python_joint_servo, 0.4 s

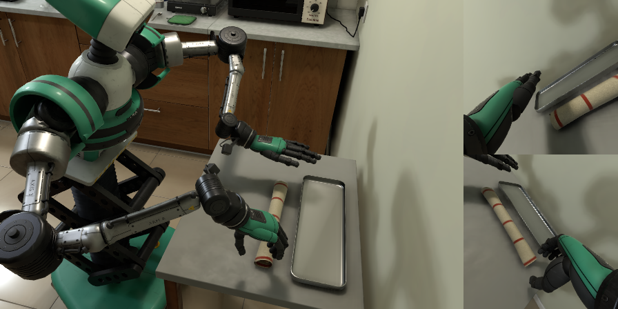R joints 64 65 -45 107 74 -65 6, 568 -251 854, 0 2 -100, 87 49 1, 52, tips 15 13 124, 21 80 126, 4 80 125, -13 80 122, -28 83 110. L joints 109 36 -116 118 13 -75 111, 586 59 830, 49 -3 -87, -87 -4 -49, 29, tips 55 -104 74, 27 -143 97, 4 -153 102, -17 -141 102, -40 -123 85. Torso joints 156. Base. Camera 641 -802 1505, -20 79 -59, 96 27 3
right.servo_j([1.115, 1.127, -0.782, 1.865, 1.293, -1.130, 0.098])
right.gripper.move(0.052)
right.move_thumb(0.015, 0.013, 0.124)
right.move_index(0.021, 0.080, 0.126)
right.move_middle(0.004, 0.080, 0.125)
right.move_ring(-0.013, 0.080, 0.122)
right.move_little(-0.028, 0.083, 0.110)
left.servo_j([1.911, 0.632, -2.022, 2.064, 0.224, -1.308, 1.930])
left.gripper.move(0.029)
left.move_thumb(0.055, -0.104, 0.074)
left.move_index(0.027, -0.143, 0.097)
left.move_middle(0.004, -0.153, 0.102)
left.move_ring(-0.017, -0.141, 0.102)
left.move_little(-0.040, -0.123, 0.085)
torso.move(0.156)
base.move(0.000, 0.000, 0.000)

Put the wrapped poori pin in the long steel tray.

right.servo_j([1.223, 0.847, -0.902, 1.892, 0.896, -1.330, 0.629])
right.move_little(-0.027, 0.082, 0.110)
left.servo_j([2.007, 0.983, -2.102, 2.244, 0.165, -1.161, 1.841])
left.gripper.move(0.030)
left.move_index(0.027, -0.143, 0.098)
left.move_ring(-0.018, -0.145, 0.097)
torso.move(0.157)
